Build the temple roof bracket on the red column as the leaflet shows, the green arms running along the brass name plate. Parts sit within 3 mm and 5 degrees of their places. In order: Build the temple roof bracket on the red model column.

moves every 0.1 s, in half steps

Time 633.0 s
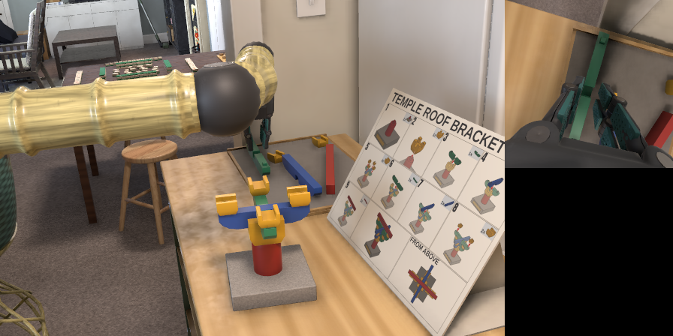C522 R492622592494595530598500519027e483558456

R498540501
R500546500
R500538500
R497524499
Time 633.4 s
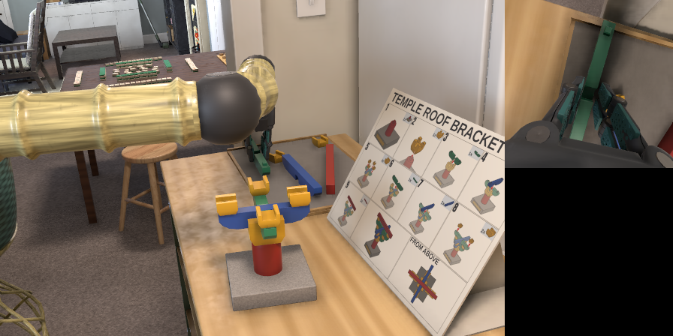C522 R492630592494595530598500519027e483562457

R500508500502500499485
R500500500
hold
hold
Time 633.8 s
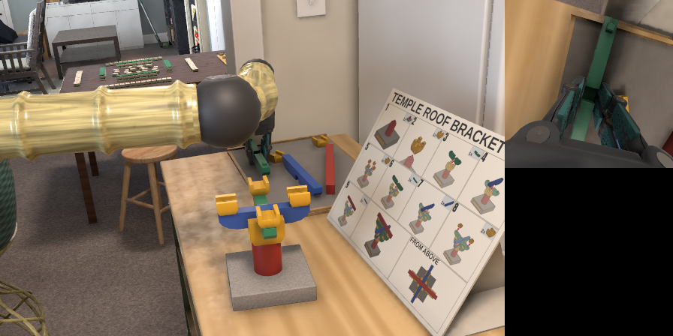C522 R492632592495595530598500519027e483563456

hold
R500500500
hold
hold
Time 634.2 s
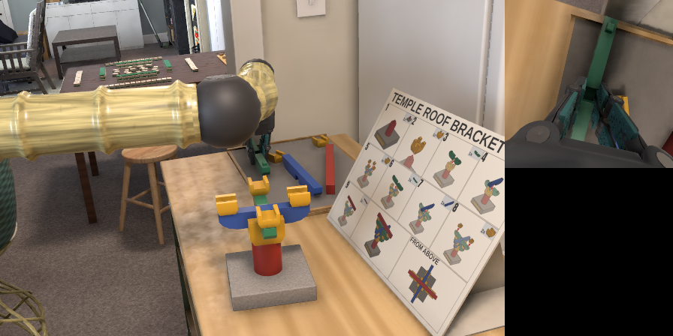C522 R492632592495595530598500519019e483563456

R500498500
R500482500500500500492
R501462497
R501442480
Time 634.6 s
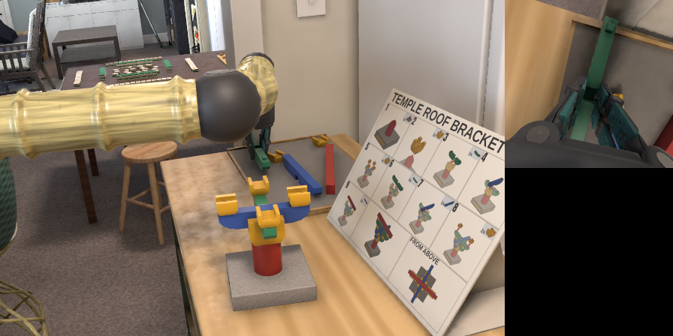C522 R492627591495595530598500519019e483561456

R500430457
R502424428e501466427
R503428408
R505436397499502503500
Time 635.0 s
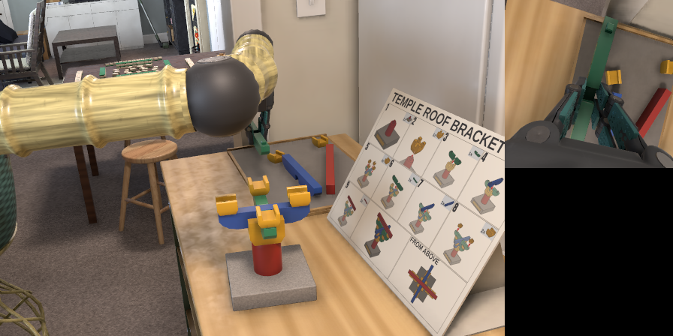C522 R493611575495595531598499518019e483553441

R503444391
R501452388498502501500
R503454387498502501500e478484389
R503458384498502501500e473488393
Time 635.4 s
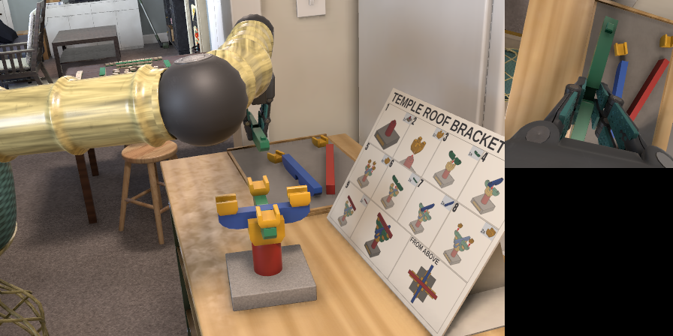C522 R493600551495595531599499517019e479548417

R505462383498502501500e467488392
R505464383498502501500e463492397
R502466382498502501500e458496396
R504470381498502501500e453494399
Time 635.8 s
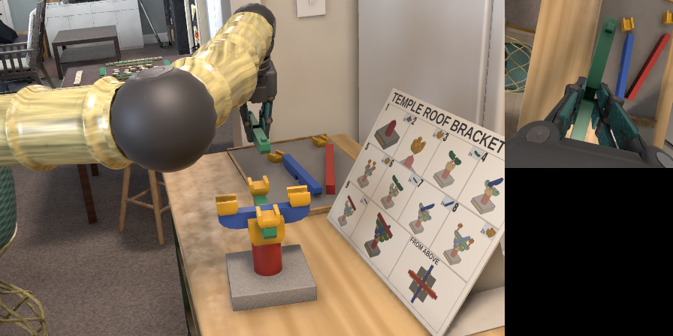C522 R494593525496595531599499515019e471546393

R504470381498504501500e447498398
R504472381e443500403
R503476380498502501500e440504408
R503478380e435506409
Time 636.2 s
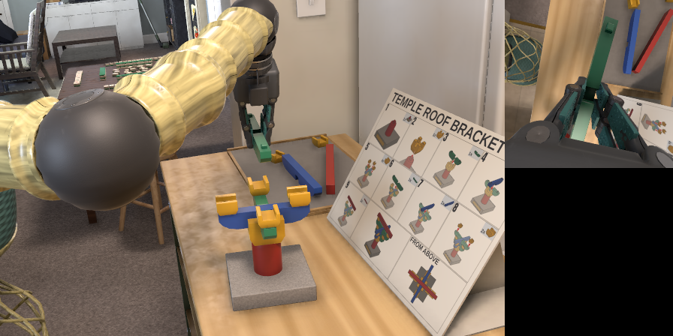C522 R495587499497595531599499513019e458546371

R504480378498502501500e431506414
R504482378e429510418
R504486378498502501500
R504490381
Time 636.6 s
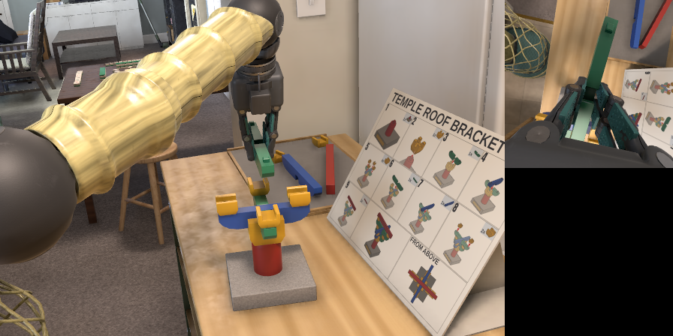C522 R495584473497595531599499511019e443548353

R503498387
R504506403
R503516426
R502526457
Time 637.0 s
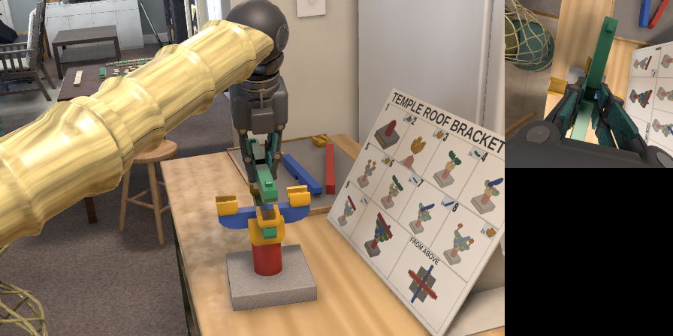C522 R496585455497595531599500511019e429551341

R500530483
R499520496
R500506500
hold
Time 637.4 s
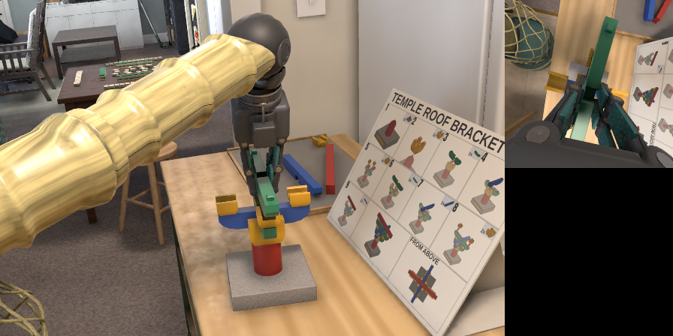C522 R496590452497595530599500511019e427552340

hold
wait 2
R498498504
hold
hold
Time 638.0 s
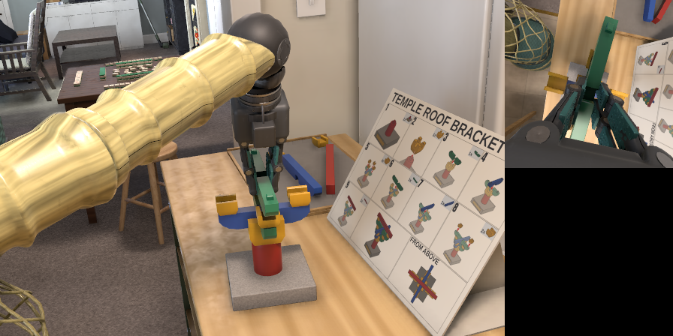C522 R496590453497595530599500511019e427552340

hold
R498500501
R499504503
R499508503
R498508501503500501500
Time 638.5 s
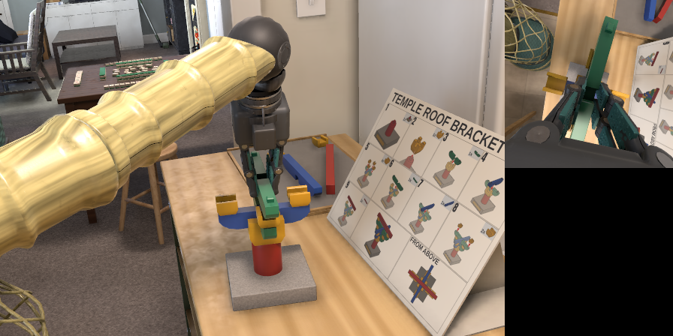C522 R496591453497595530599500511019e427552340

R498508501
R498506501500500500500
R498506501
R498508501
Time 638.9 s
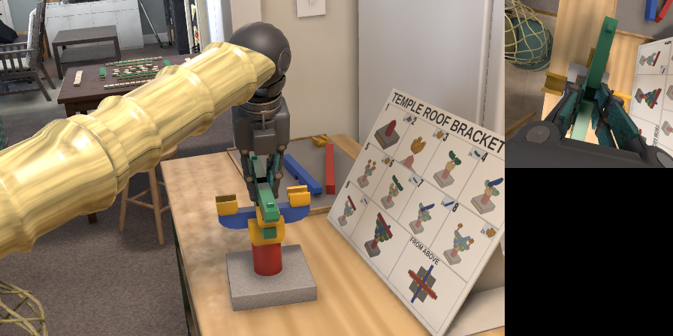C522 R496593453496595531599500511019e427553339

R500506500
hold
hold
hold
R498500501500500500510
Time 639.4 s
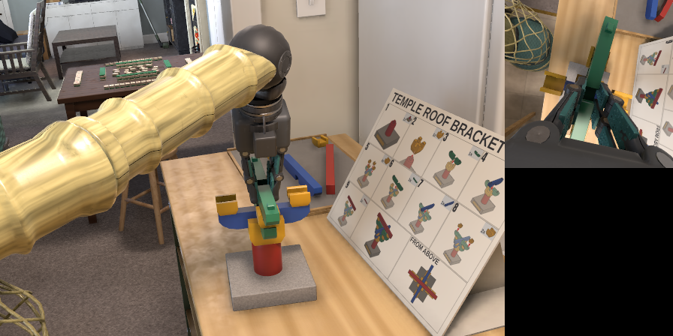C522 R496593453496595531599500511019e427553339

R498500501500500500508
hold
hold
R499490503
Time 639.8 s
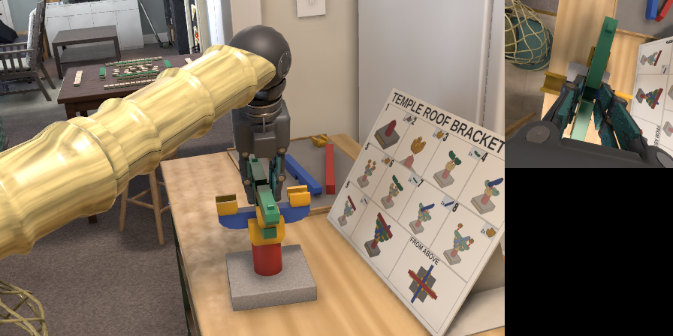C522 R496593453496595531599500511028e427553339

R498472501
R501454504
R502438511e514492510
R506436527500500500503
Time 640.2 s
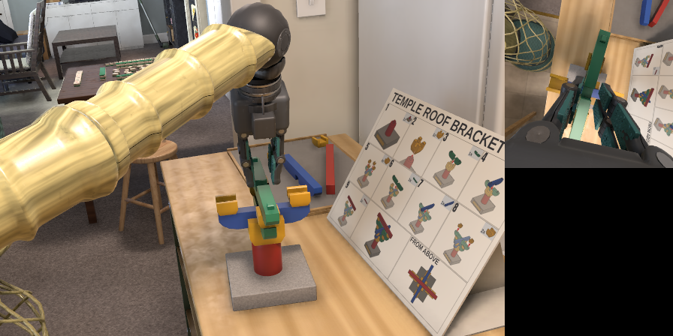C522 R496584453497595531599500511028e428551341

R512450553
R520468579500498500504
R526488601497496499500
R529506613497494499500
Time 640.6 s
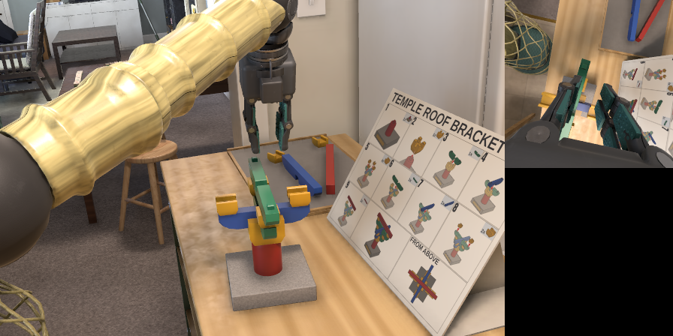C522 R500577469496595530599500513033e441546352

R528518616499494498500e578492582
R526528613500494500500
R527534610500494500500
R528538609499494498500
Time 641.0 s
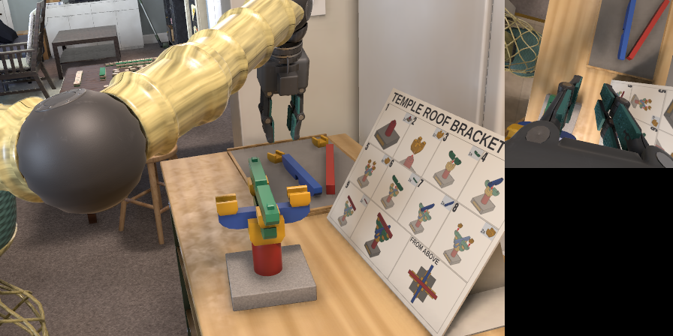C522 R507582493494596529598501518033e457545371

R528542609501494497500
R526548606501494497500e555514591
R525552604501494497500e550518592
R526556601499494498500e545520590
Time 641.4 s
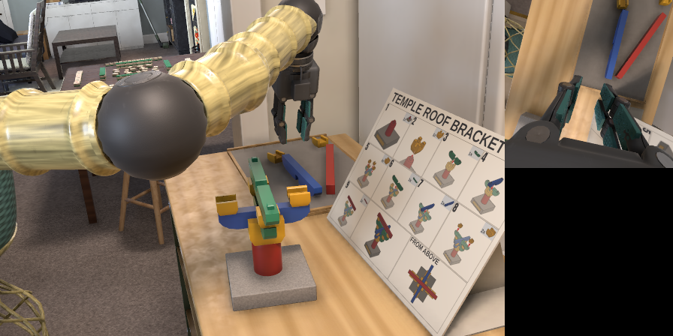C522 R513592517493596528597501523033e470546391

R524558600499494498500e540524591
R525564597
R524572592501498497500
R520576579
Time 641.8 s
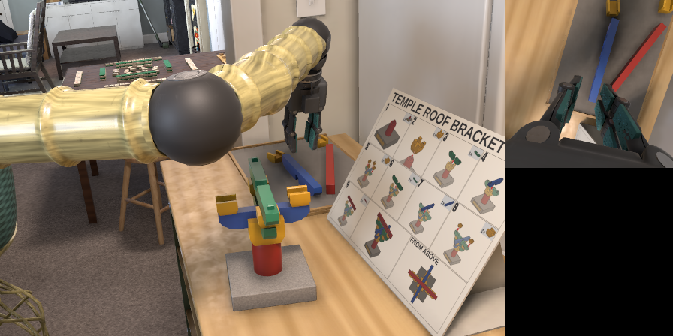C522 R518606538492596526597501526033e478552412

R516576562
R512566538
R506552515502500499500
R501534504
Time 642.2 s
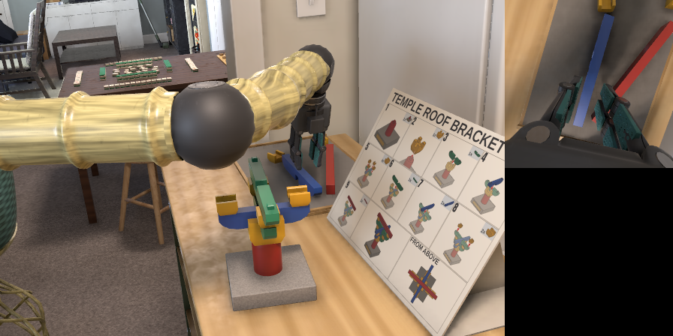C522 R521620548492596526596501526033e481558421

hold
R500502500
hold
hold
hold
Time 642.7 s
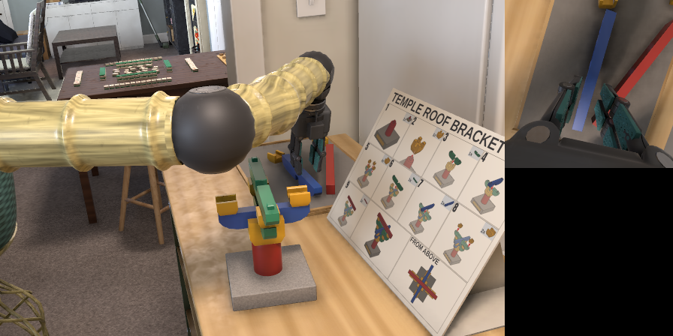C522 R521622548493596527597500526033e481559421

hold
R499498498
hold
R500500500
hold
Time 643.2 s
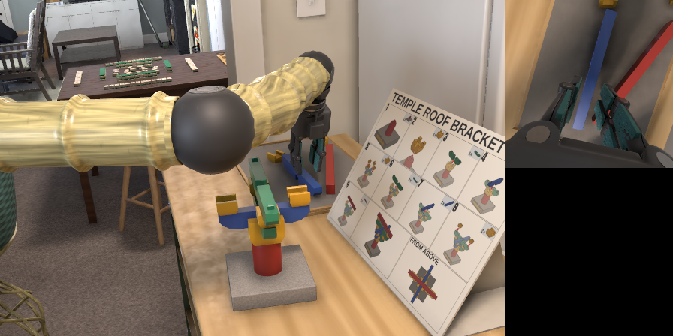C522 R521622547493596527597500526033e480559421

hold
R500516500
R500534500
R500538500
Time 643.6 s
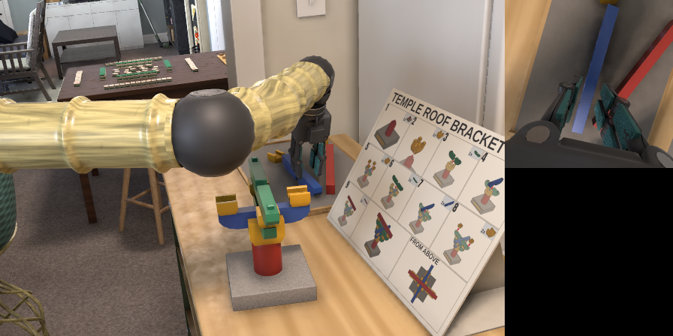C522 R521626547493596527597500526033e481560421

R500532500
R498520501e499518498
R498508501500500500478
hold
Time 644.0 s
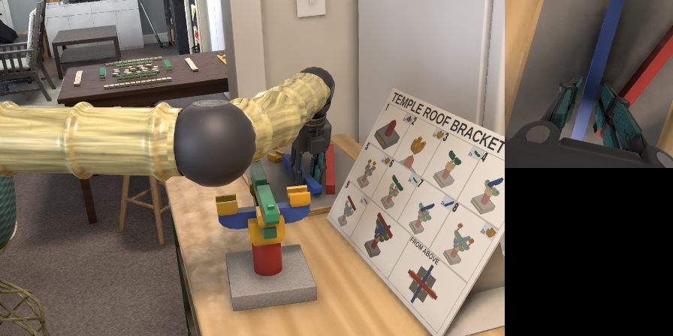C522 R521631547492596527596500526030e481564421

hold
hold
R500496500
R500482500
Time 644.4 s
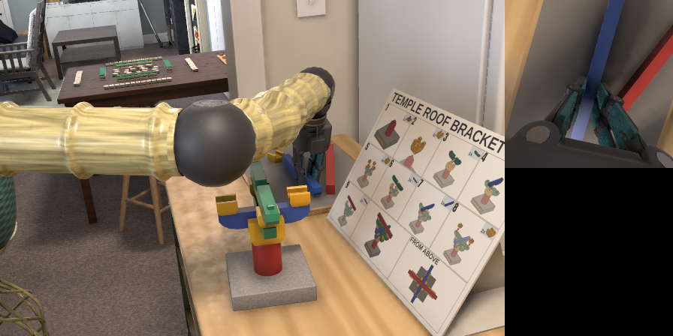C522 R521630547492596527596500526019e481563421

R499464498
R495440493
R493420486500502500500
R487406467500512500500
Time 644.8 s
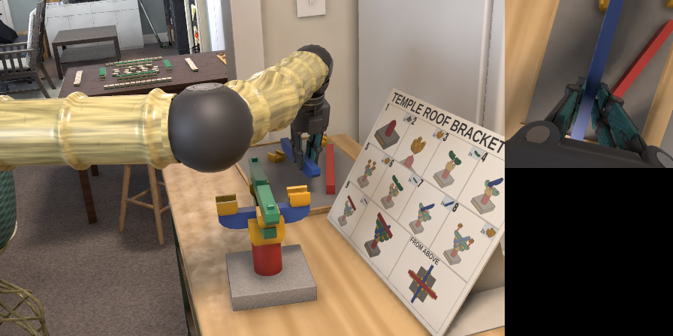C522 R520619546493596527597500525019e480557419

R479404449500522500500
R475412435500538500500e475454425
R472422427498552501500e470458421
R471434423499560503500e466462419
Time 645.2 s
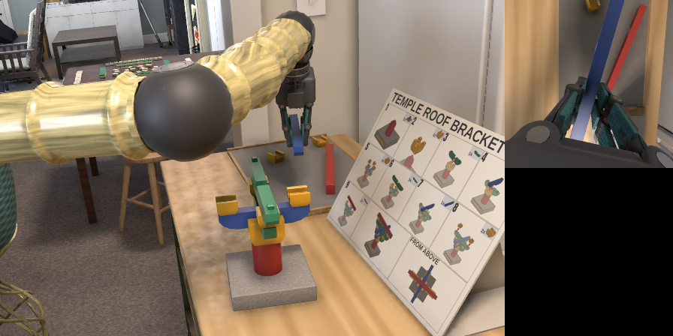C522 R515598530503596528600499492019e475547403

R470440421501562502500
R468448418501562502500
R469454415498562501500
R467460413498562501500
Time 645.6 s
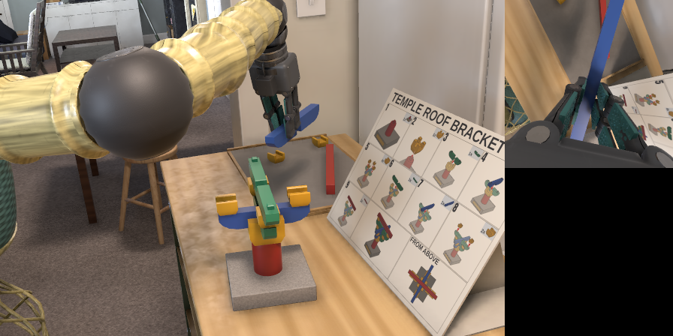C522 R508587512515596524585500448019e466539385

R466462412498562501500e454482429
R465466410498562501500e454488432
R466470407498562501500e452490433
R466474407498562501500
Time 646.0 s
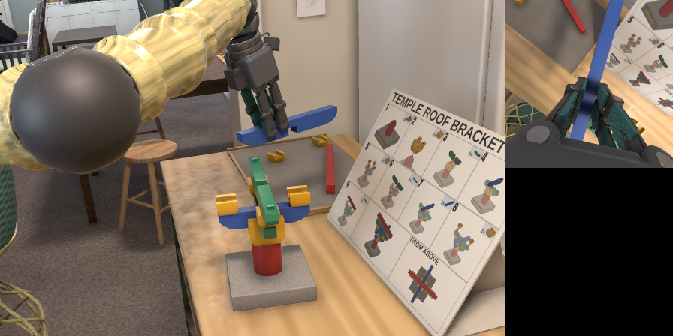C522 R500580492524596515553500415019e455535370

R465476406498560501500
R461480401498556501500
R459484397498550501500
R459490394498534501500
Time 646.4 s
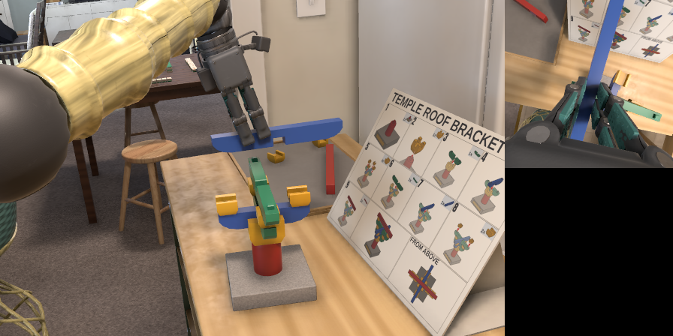C522 R492576470528596505517500401019e443535356

R459498397498518501500
R465512413
R473522436
R486530466
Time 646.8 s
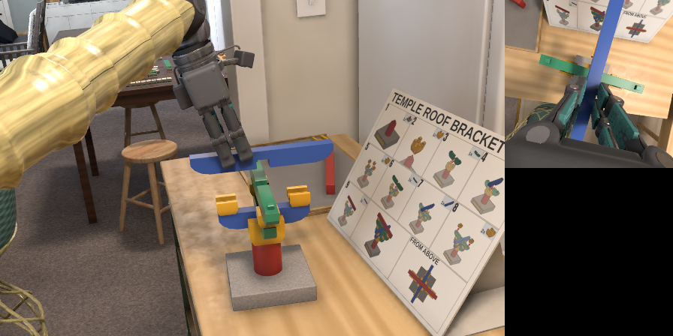C522 R485579453528596504512500401019e428542341

R494532487e488520489
R499520498e499512498
R500506500e501504502
Re500500500
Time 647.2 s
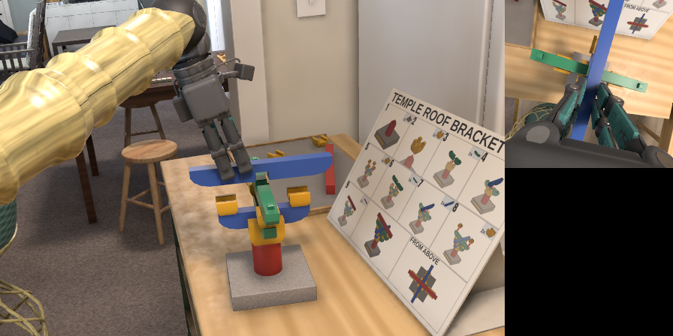C522 R485583452528596503512500401019e426544340

hold
R498500501
R498504501
R500508500
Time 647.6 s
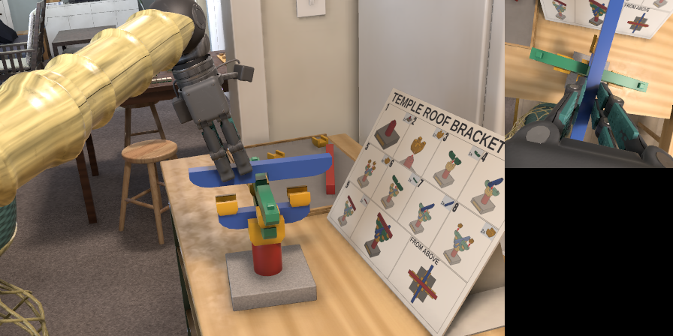C522 R485583452528596503512500401019e426544340

R500508500502498499500
R498508501
R497510499
R498510501
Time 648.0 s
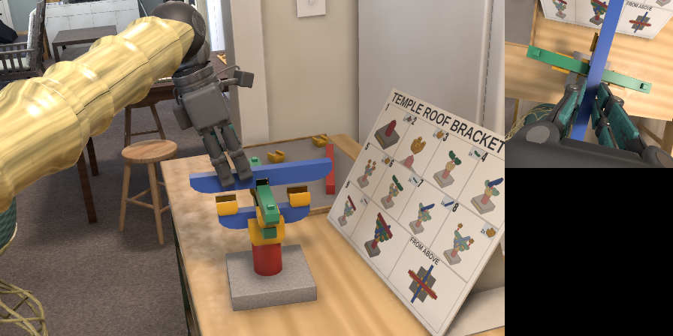C522 R485586452528596504513501401019e425545339

R499510503
R499508503
R498508501
R498510501
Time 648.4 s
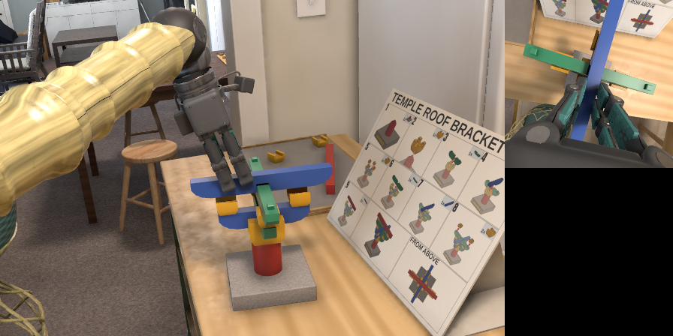C522 R485588452528596504513501401019e425546339

R498510501
R498510501
R498510501500502500500
R499508503
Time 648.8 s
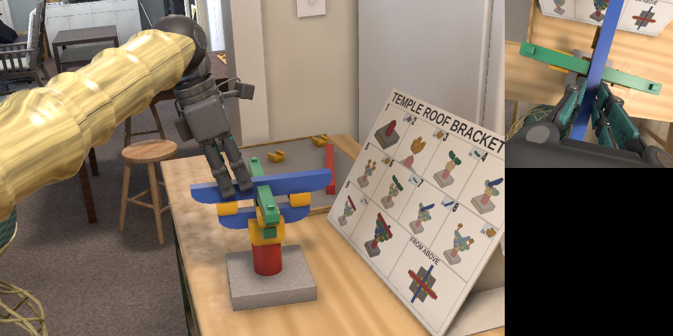C522 R485590452528596504512501401019e425547339

R499508503
R500508500
R500506500
hold
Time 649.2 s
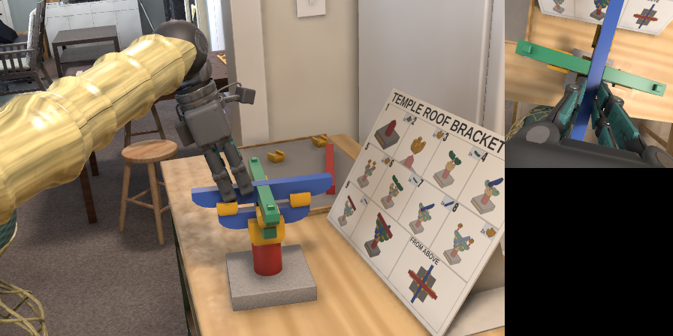C522 R485592452528596504512501401019e425547339

hold
hold
hold
R498498501500500500510
R498498501500500500508
